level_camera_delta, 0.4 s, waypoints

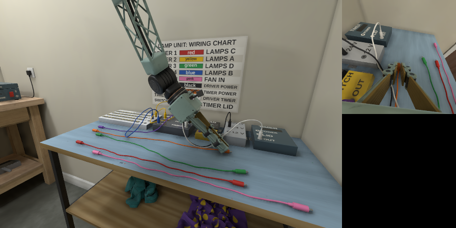R 194 285 538, 67 69 -27, -36 -1 -93, 12. Camera 1155, 0 29 96, 100 0 0

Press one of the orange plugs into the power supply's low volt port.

R495436481523506514488
